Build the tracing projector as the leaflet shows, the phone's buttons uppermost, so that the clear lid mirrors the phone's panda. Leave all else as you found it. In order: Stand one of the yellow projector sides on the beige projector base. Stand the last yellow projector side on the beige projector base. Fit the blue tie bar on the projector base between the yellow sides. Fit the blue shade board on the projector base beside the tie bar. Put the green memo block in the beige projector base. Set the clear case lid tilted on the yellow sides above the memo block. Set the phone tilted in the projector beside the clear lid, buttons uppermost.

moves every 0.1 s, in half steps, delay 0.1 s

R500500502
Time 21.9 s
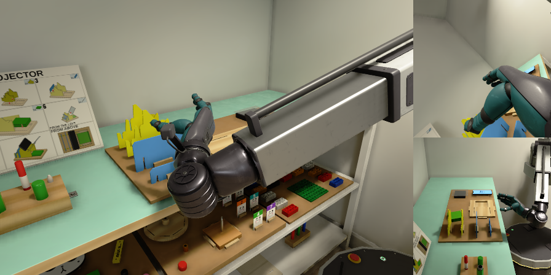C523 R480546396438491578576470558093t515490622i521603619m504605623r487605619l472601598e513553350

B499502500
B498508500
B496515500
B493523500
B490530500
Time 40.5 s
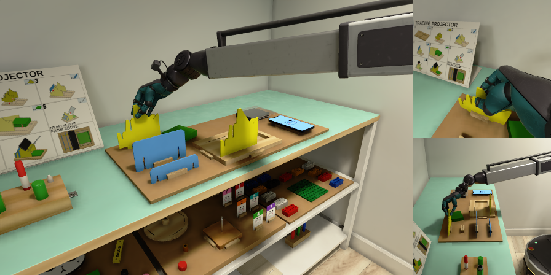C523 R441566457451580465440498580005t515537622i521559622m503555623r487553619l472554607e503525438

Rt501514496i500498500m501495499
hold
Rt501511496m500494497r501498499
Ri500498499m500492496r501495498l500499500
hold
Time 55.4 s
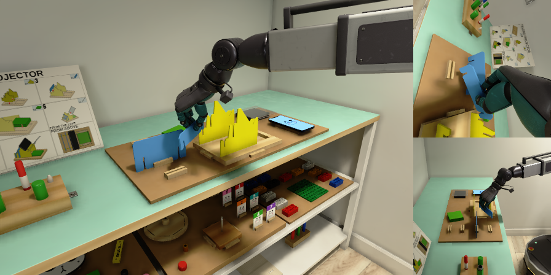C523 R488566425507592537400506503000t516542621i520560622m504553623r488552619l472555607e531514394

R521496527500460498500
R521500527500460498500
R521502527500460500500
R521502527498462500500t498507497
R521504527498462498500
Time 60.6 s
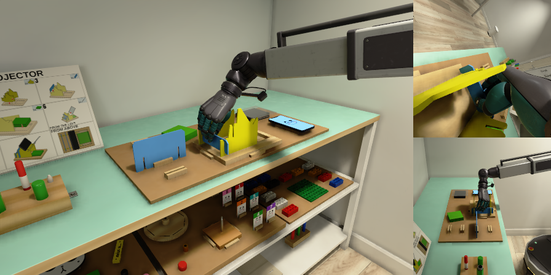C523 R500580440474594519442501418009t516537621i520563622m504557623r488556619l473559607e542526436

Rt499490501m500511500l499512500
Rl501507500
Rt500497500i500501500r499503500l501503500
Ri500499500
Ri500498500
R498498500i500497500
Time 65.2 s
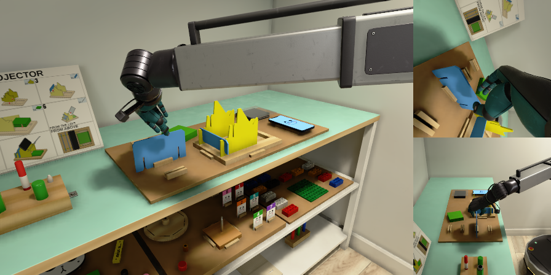C523 R465569425541586529440501580024t515527622i521567623m504567623r487568619l473570608e487519382

R500536500t500504500m500496500r500496500l500496500
R500528500t500504500l500497500
R498518502t500501500i500501501m499500500r500497500
Rt501505498i500499500m500498499
Rt500502500i500501500m500499500
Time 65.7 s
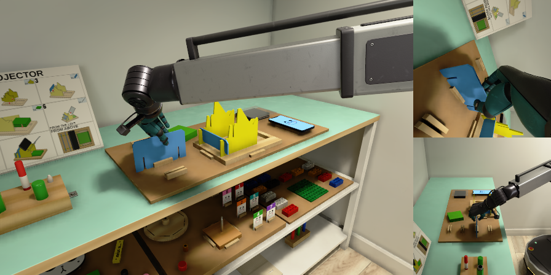C523 R464576425541586529440502580015t515532622i521563623m504563623r487562619l473564608e486526382

Rt500501500
Rt500504499i500499500m500499500
Rt500501500i500499500m500497500r500498500l500496500
Rt500503501i500498500m500495500r500496500l500495500
Ri500498500l500494500
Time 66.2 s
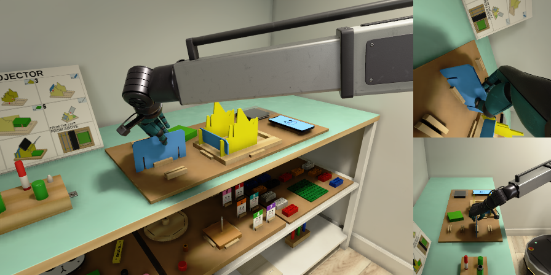C523 R464576425541586529440501580009t515536621i521561622m504560623r487561619l473562608e486526382

Rt500503501m500495500r500496500l500493499
Rt500505500i500497499m500495500r500496500l500494499
Rt500505500i500496499m500495500r500496500
Rt500501500m499500500r500496500
Rt500500499i500502500m500500499r500497500
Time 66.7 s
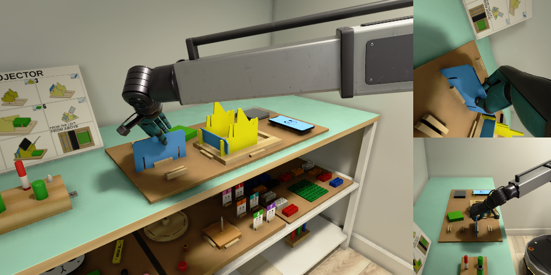C523 R464576425541586529440501580002t515539623i521558622m504554624r487555619l473554607e486526382

Ri500502501
Rr501500500
Ri500501501
Ri500499500
Ri500496499
hold
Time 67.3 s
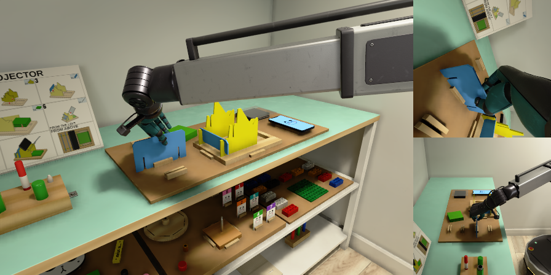C523 R464576425541586529440502580004t515537622i521559622m504555623r488554619l473554607e486526382

Ri500496499
hold
hold
Rt500502499i500501500l500499500
Rt500507498i500499500m500499500
Rt501511496i500496499m500497499r500499500
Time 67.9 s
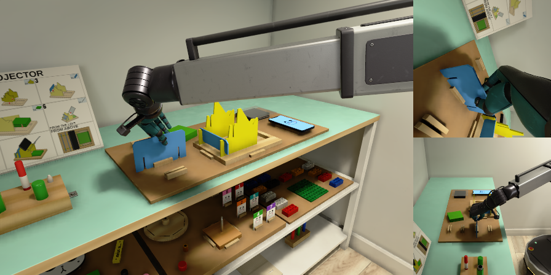C523 R464576425541586529440501580002t515537622i521555621m504555623r488554619l473553607e486526382

Rt501513495i500494498m500496498r500498499
Rt501511496
Rt501511496m500496498r500497499l500499500
Rr500498499
hold
hold
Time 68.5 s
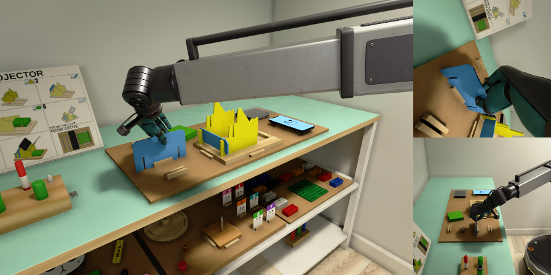C523 R464576425541586529440502580000t515540622i521555621m504554622r487553619l473552607e486526382

R500476502
R502454502500498500500
R513446506500486500500
R526450510498474498500
R533456514497466496500
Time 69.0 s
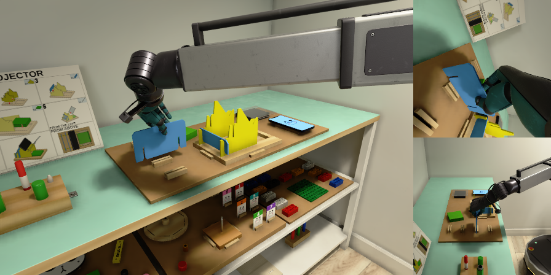C523 R466568426539586532435502576000t516540622i521555621m504554622r488553619l473552607e488520382

R535462516500462498500
R537466516500460498500
R537466516498460498500
R536466518497460496500
R536468518499462496500
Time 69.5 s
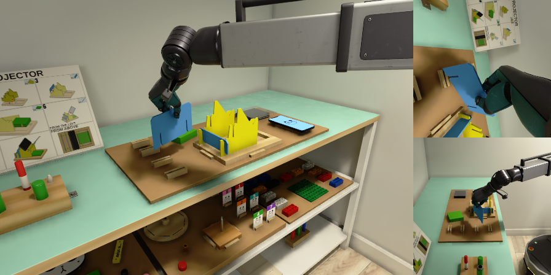C523 R474559429529586542414504551000t516540622i521555621m504554622r488553619l473552607e507510387

R535466516500462498500
R538466518498462498500
R538468518497460496500i499493498r501500500
R536472518499460496500
R535478516500462498500
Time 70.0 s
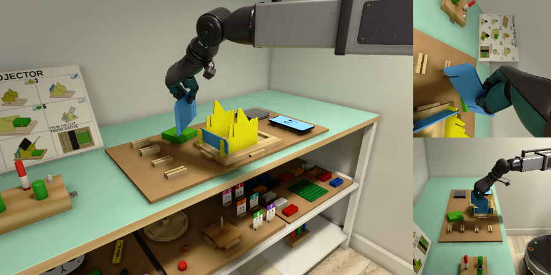C523 R483549434513586549401507514000t516540622i521555621m504554622r488553619l473552607e524502395

R538484518498462498500
R538488518498460498500
R538494518500460498500
R538500518500460498500
R537502516500460498500
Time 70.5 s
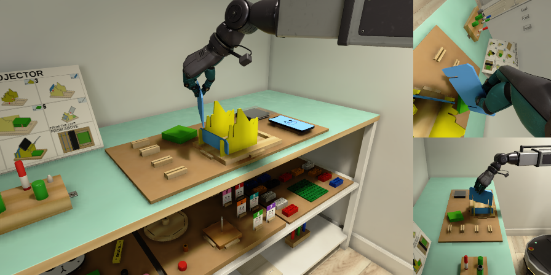C523 R493546438496586550403508478000t515540622i520555621m504554622r489553619l473552607e538498405

R537502516500462500500
R538504518500462500500
R538504518500460498500
R536504518498462498500
R529510515498470498500
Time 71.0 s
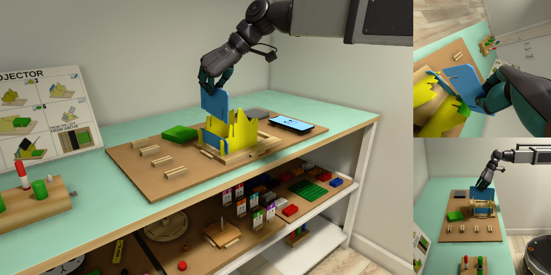C523 R502546442478586546417508445000t515540622i520555621m504554622r489553619l473552607e550499417

R522514512500480498500
R512510508500490498500
Rt500511496i500494498m501496498r499501500
R498502502
hold
